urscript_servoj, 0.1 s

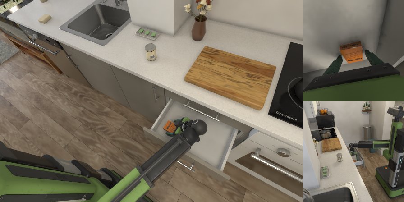R joints -72 194 34 -99 -103, 122 686 643, -57 2 -82, -4 -100 0, 85. Torso joints 353. Camera 287 383 1544, -36 38 -85, 83 54 -11
servoj([-1.2586, 0.194, 0.5934, -1.7246, -1.7980])
rq_move(57)
set_torso([0.353])

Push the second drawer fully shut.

set_torso([0.359])
